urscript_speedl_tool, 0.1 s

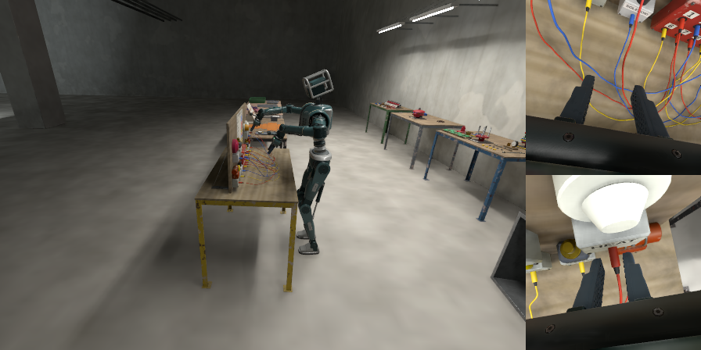R -102 580 2627, -49 85 19, 4 -20 98, 24. L 59 582 1920, -49 85 20, 4 -20 98, 45. Base. Camera 835, 1 38 93, 100 -2 0

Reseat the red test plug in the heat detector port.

speedl(in_tool([-0.007, 0.004, 0.037, 0.00, 0.00, 0.00]), a=5) # right
rq_move(209) # right
speedl(in_tool([0.000, 0.000, 0.000, 0.00, 0.00, 0.00]), a=5) # left
rq_move(150) # left
set_base([0.000, 0.000, 0.00])
